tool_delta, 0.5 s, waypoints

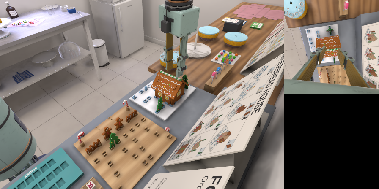R 112 413 610, 1 100 0, 53 -1 -85, 53. Base. Camera 1494, -4 67 74, 100 6 0

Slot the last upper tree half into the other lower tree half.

R367530490500498566500 B500500500
